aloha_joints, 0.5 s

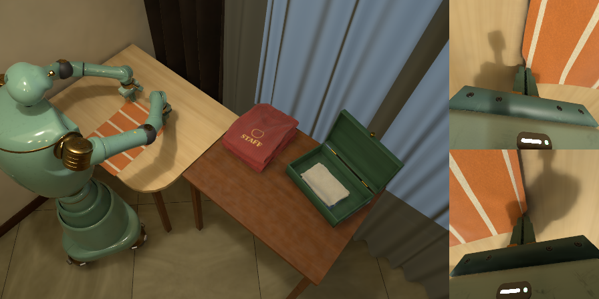R joints 68 10 -83 53 91 -86 -21, 557 -93 31, 4 3 -100, 100 0 4, 2. L joints 68 19 -84 58 93 -85 -24, 557 154 30, 3 -1 -100, -100 0 -3, 2. Torso joints 368. Base. Camera -130 -1100 1615, 41 34 -84, 66 -75 2
[1.185, 0.330, -1.468, 1.019, 1.626, -1.491, -0.415, 0.02, 1.179, 0.183, -1.447, 0.923, 1.594, -1.498, -0.373, 0.02, 0.368, 0.000, 0.000, 0.000]

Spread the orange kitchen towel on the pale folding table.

[1.176, 0.254, -1.459, 0.863, 1.544, -1.394, -0.512, 0.00, 1.178, 0.097, -1.448, 0.744, 1.511, -1.398, -0.476, 0.04, 0.368, 0.000, 0.000, 0.000]
